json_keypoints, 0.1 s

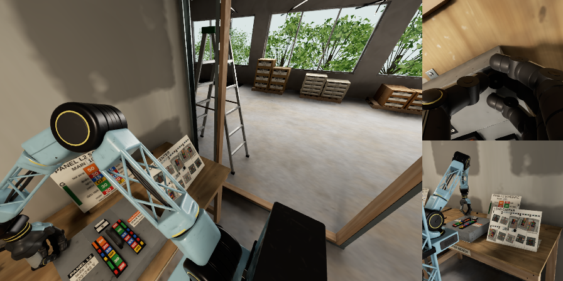R 665 297 115, -1 0 -100, 87 -50 -1, 17, tips 0 -16 174, 30 5 173, 0 24 179, -30 3 173. Base. Camera -13 130 835, 44 -70 -56, -84 -53 0
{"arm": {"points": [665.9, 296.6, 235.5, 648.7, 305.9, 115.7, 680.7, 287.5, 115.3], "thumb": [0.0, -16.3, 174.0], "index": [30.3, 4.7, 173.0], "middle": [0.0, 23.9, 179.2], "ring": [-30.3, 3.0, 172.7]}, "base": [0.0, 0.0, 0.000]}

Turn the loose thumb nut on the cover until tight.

{"arm": {"points": [667.5, 296.0, 235.3, 660.4, 304.8, 115.3, 673.1, 286.4, 115.3], "thumb": [0.0, 3.8, 164.5], "index": [30.3, 4.6, 173.1], "middle": [0.0, 0.9, 171.2], "ring": [-30.3, 3.5, 173.4]}}
